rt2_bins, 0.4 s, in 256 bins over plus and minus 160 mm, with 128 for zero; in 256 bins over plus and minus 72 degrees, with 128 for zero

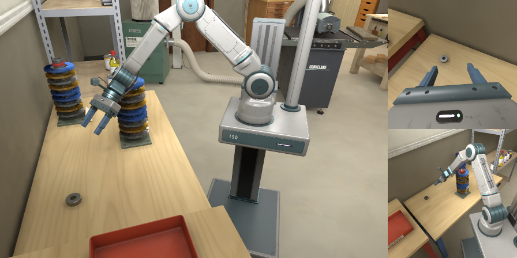R 392 -562 217, 70 -30 -65, -39 -92 0, 74. Base. Camera 1102 27 730, -82 -23 -52, -28 96 1

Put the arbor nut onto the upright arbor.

0 183 125 76 128 128 135 84 128 128 128
